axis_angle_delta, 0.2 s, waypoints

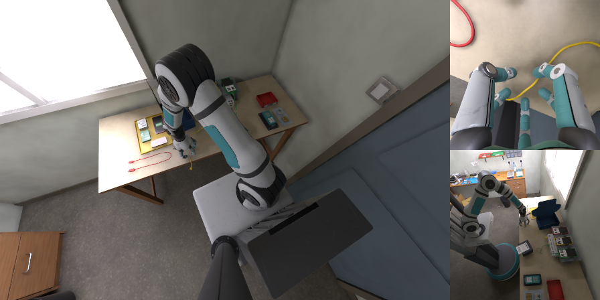R 479 174 876, -2 -6 -100, -41 -91 6, 55, tips 0 -36 146, 34 -11 146, 21 29 147, -21 29 146, -34 -11 147. Base. Camera 0 160 1692, 41 -21 -89, -44 -90 0

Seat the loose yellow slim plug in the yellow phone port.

position: -0.8 0.4 3.0; rotation: 0.25 -0.11 0.96 6.3; gripper: 5.6; thumb: 0.0 0.0 0.0; index: 0.0 -0.1 0.0; middle: 0.0 0.0 0.0; ring: 0.0 0.0 0.0; little: 0.0 -0.1 0.0
base: 0.0 0.1 0.0
